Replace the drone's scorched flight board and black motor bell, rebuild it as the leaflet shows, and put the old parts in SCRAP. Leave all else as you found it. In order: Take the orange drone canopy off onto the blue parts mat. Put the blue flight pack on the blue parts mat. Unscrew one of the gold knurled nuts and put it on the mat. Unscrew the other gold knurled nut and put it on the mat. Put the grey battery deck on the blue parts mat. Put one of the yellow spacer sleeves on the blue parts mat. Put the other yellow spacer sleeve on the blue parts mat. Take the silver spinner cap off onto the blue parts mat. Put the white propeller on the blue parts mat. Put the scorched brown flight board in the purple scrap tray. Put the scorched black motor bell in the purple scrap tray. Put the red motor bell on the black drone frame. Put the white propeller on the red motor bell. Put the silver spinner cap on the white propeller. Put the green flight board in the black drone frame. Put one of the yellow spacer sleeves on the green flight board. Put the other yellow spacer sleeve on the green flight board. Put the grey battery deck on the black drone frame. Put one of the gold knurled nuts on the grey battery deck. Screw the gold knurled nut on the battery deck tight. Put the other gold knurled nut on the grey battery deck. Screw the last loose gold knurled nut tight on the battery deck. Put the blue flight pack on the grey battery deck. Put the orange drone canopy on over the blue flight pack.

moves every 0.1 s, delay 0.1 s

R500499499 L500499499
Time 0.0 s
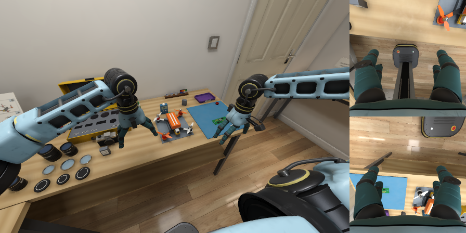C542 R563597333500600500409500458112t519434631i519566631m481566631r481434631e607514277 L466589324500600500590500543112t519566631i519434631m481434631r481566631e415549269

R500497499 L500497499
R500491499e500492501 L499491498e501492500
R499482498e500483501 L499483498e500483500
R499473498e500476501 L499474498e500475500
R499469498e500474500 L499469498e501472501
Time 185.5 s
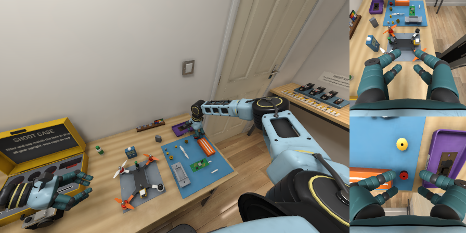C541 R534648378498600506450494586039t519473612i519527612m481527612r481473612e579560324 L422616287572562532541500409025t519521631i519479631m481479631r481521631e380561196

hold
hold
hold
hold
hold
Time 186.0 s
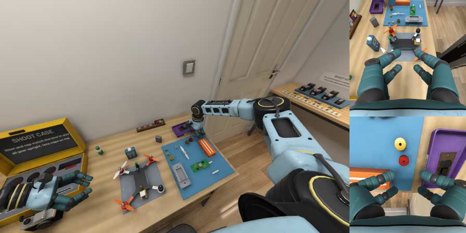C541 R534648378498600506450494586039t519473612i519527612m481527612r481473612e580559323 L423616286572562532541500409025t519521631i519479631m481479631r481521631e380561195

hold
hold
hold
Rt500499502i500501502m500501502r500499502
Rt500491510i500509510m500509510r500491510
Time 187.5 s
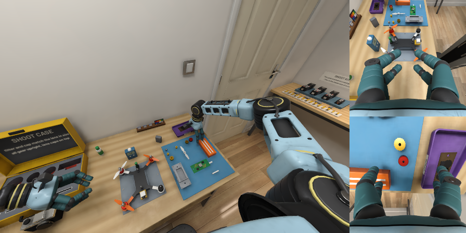C542 R534648377498600505449494586112t519437631i519564631m481564631r481436631e580559322 L423616286572562532541500409025t519521631i519479631m481479631r481521631e381561195

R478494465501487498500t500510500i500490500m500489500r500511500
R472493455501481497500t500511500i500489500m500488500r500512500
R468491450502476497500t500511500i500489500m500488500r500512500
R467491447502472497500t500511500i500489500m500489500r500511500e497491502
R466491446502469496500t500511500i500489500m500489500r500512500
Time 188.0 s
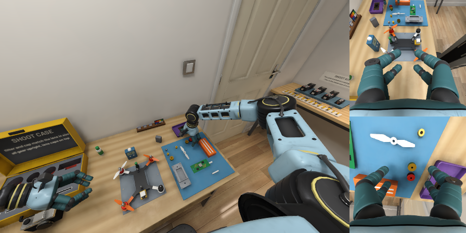C542 R525646363500600507432495573075t519456631i519547632m481545631r481455631e582557322 L423616286572562532541500409025t519521631i519479631m481479631r481521631e381561195

R466492445503467496500t500511500i500489500m500488500r500512500
R466492445503465496500t500511500i500489500m500488500r500512500
R467492445504465497500t500505500i500489500m500495500r500505500
R467491446504465498500t500505500i500495500m500495500r500505500e477495508
R467491446504465498500t500501500m500499500r500501500e471494509
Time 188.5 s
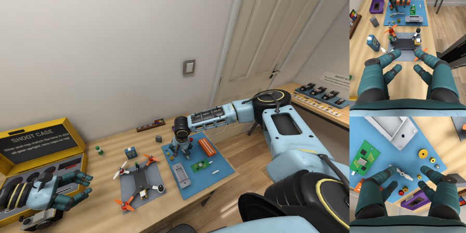C542 R510642339501599513405497531045t519471632i519532632m481530631r481470631e577554324 L423616286572562532541500409025t519521631i519479631m481479631r481521631e381561195

R467492446504466498500t500507498i500492498m500490498r500510498e466495509
R467492446504468499500t500501500i500497500m500497500r500502500e464498508
R468492447504471500500i500498500e461498506
R470494449503475500500
R474497455502480500500t500499500
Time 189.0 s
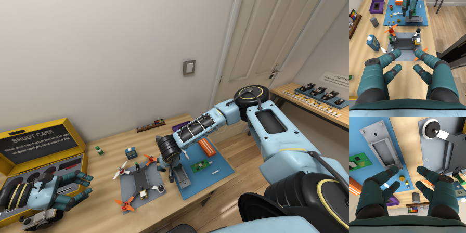C541 R495639316496598519402499481035t519474631i519526631m481525631r481475631e563553327 L423617287572562532541500409025t519521631i519479631m481479631r481521631e381561195

R479501464501485501500
R486505476501490501500
R492507486501494501500
hold
hold
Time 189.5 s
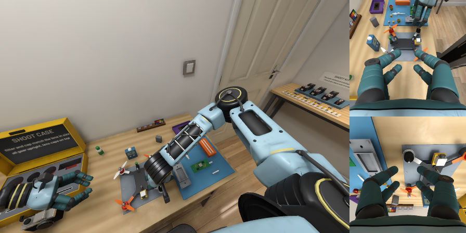C541 R486639302491597521409500459037t519473631i519526631m481526631r481474631e549555328 L423617287572562532541500409025t519521631i519479631m481479631r481521631e381561195

hold
hold
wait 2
R502500501
hold
hold
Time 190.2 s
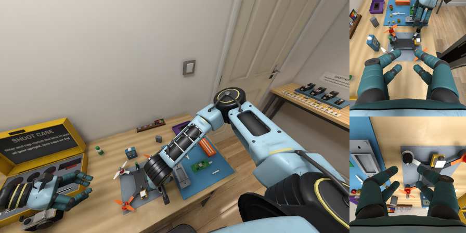C541 R485640301491597521409500459037t519473631i519526631m481526631r481474631e549555328 L423617287572562532541500409025t519521631i519479631m481479631r481521631e381561195

hold
R501507500
R501515500
R501522499499500500500
R501524499
R501522499
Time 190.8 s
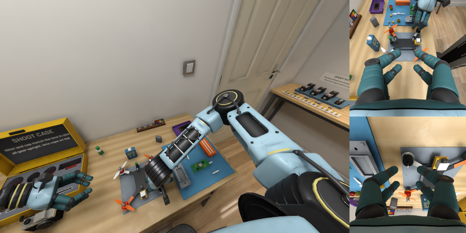C541 R485644302491597521409500459037t519473631i519526631m481526631r481474631e548558328 L423617287572562532541500409025t519521631i519479631m481479631r481521631e381561195

R501517500e494509498
R502510499e496503499
hold
hold
R501500499
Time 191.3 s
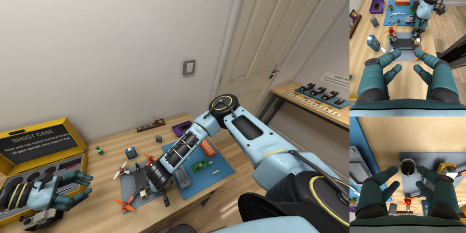C541 R485651302491598520409500459037t519473631i519526631m481526631r481474631e547561327 L423616287572562532541500409025t519521631i519479631m481479631r481521631e381561195

hold
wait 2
Rt500512500i500489500m500489500r500511500
Rt500504499i500494499m500494499r500506499
Rt500504500i500496500m500495500r500504500
Rt500501500i500499500m500495500r500506500
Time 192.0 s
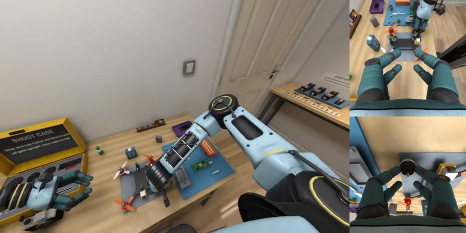C541 R485651301491598520409500459025t519479631i519520631m481520631r481480631e546561327 L423617287572562532541500409025t519521631i519479631m481479631r481521631e381561195

Rt500506499i500492498m500492498r500508498
Rt500511497i500484495m500485495r500515495
Rt500514495i500479492m500482492r500517492
hold
R501496500t500512496i500482493m500494497r500506497
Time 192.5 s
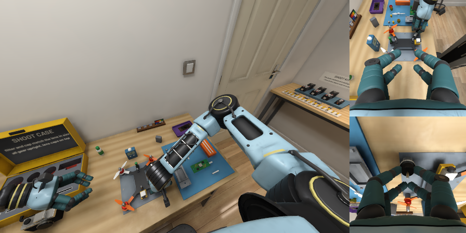C541 R485651301491598520409500459019t519482631i519518631m481506627r481493627e546561327 L423617287572562532541500409025t519521631i519479631m481479631r481521631e381561195

R501490500t500508498i500489496m500501501r500499501
R501484500t500506499i500491497m500503502r500497502
R501481500
R501479501
R501478501t500508497i500489496m500499499r500501499
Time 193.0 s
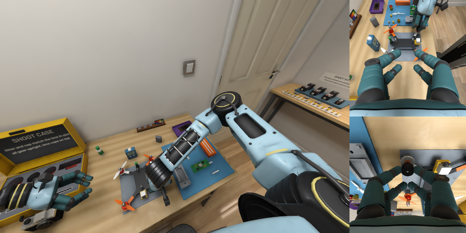C541 R485646301491598520409500459020t519482631i519518631m481508628r481491628e548559327 L423617287572562532541500409025t519521631i519479631m481479631r481521631e381561195

R505478505t500506498i500492498m500500499r500499500
R513478513t500498501i500503502m500507503r500494503
R523483525501500500500t500496502
R532491537
R538498544i500503501e552490494
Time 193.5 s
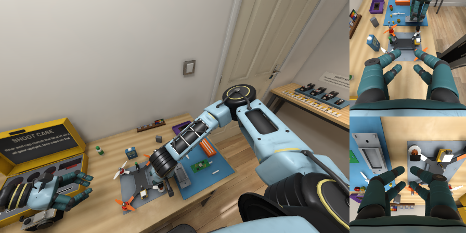C541 R490637307490597520409500458011t519486631i519513630m481513630r481487630e555553328 L423617287572562532541500409025t519521631i519479631m481479631r481521631e381561195

R541502548501499500500e553491490
R542503549e553496486
R542503549501499500500e554506482
R542504549e550509480
R543504549502499500500e541506480
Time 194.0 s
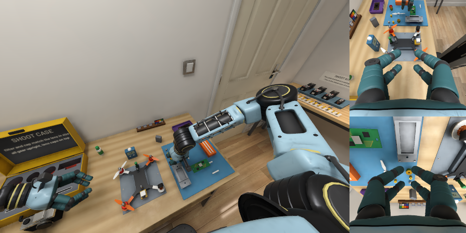C542 R507637329489597521410499457014t519485631i519515631m481515631r481486631e579550323 L423616286572562532541500409025t519521631i519479631m481479631r481521631e381561195

R542504550e536507481
R542504550502499500500
R540504550
R537504551502499500500
R530504552
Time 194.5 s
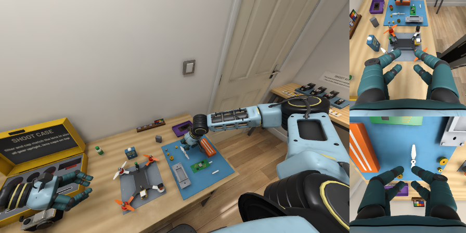C541 R525640351489597522410499456014t519485631i519515631m481515631r481486631e595553314 L423616287572562532541500409025t519521631i519479631m481479631r481521631e381561195

R523505552
R513505552502499501500
R505506553
R496507554
R489508556
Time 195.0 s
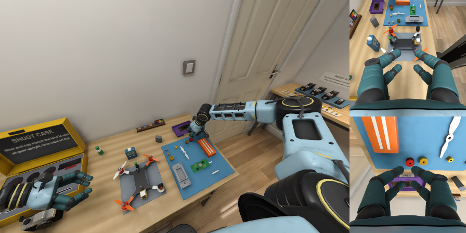C542 R533643375487597523411499455014t519485631i519515631m481515631r481486631e593555316 L423616287572562532541500409025t519521631i519479631m481479631r481521631e380561195

R484509554e450511523
R483510548
R485511537502499500500
R490512523
R494511511
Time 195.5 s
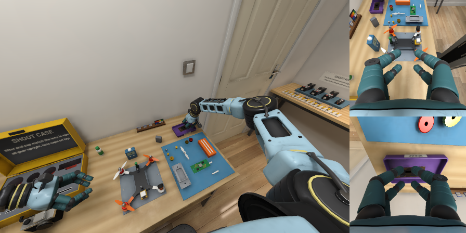C542 R528648396487596523411499454014t519485631i519515631m481515631r481486631e574561324 L423617286572562532541500409025t519521631i519479631m481479631r481521631e381561195

hold
R498503500
hold
hold
R500499499
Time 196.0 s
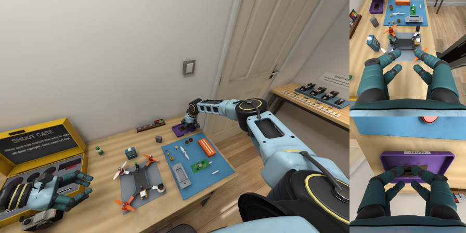C542 R526650398487596524411500454014t519485631i519515631m481515631r481486631e569564325 L423617286572562532541500409025t519521631i519479631m481479631r481521631e381561195

hold
hold
R500498498
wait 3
R499490497t500494500i500506500m500506500r500493500
R498481493499501500500t500488500i500512500m500512500r500487500
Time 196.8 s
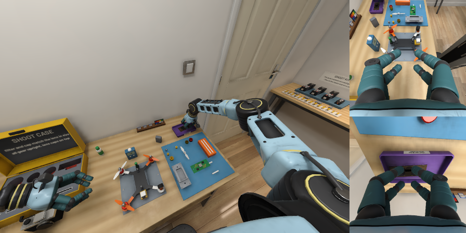C542 R526650398487596524411500454014t519485631i519515631m481515631r481485631e569563325 L423617286572562532541500409025t519521631i519479631m481479631r481521631e381561195

R492475480497501499500
R486477465495501498500
R479484451493500497500r500497500e509480499
R476490443492500496500e503484501
R474494439491501495500m500501500
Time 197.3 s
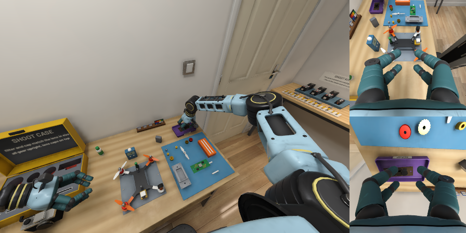C542 R520641385490598519411499455037t519473631i519527631m481526631r481473631e574557325 L423617286572562532541500409025t519521631i519479631m481479631r481521631e381561195

R473496438489501494500
R473496437488501494500
R473497437487501494500
R473496437487501495500e482496505 Le500502501
R472496437487501495500e479497505
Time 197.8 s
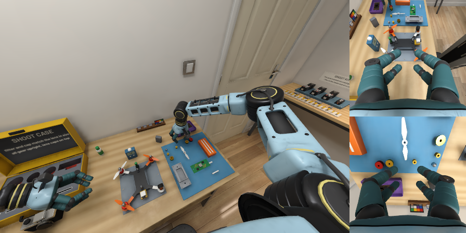C542 R509639358498600504410500456038t519473631i519527631m481527631r481473631e573552325 L423616286572562532541500409025t519521631i519479631m481479631r481521631e381561195

R472496437487501494500e475497505
R472497437487501494500
R473497437488501494500
R473497437488501495500
R473497437489501496500
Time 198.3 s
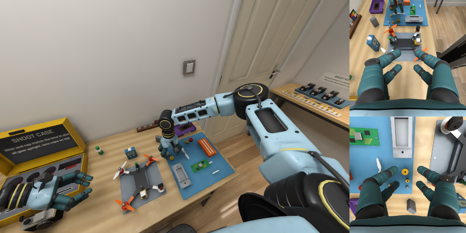C542 R497637331507599486409501458038t519473631i519527631m481527631r481473631e563551327 L423616286572562532541500409025t519521631i519479631m481479631r481521631e381561195

R474497438490501496500e469504502
R476499443491501497500e469504501
R480502451493501497500
R486506465495501498500
R491509478
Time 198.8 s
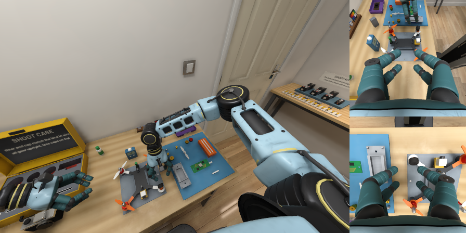C541 R486637307513596474409501459038t519473631i519527631m481527631r481473631e550553328 L423617286572562532541500409025t519521631i519479631m481479631r481521631e381561195

R496507489498500500500
R500504495
R501501498499500501500
hold
hold
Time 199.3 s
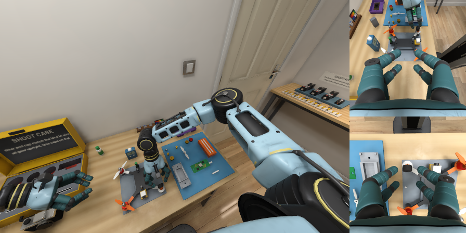C542 R484640303513595472409500459038t519473631i519527631m481527631r481473631e546555327 L423616286572562532541500409025t519521631i519479631m481479631r481521631e381561195

hold
hold
R502500500
R502500501
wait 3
R502507500
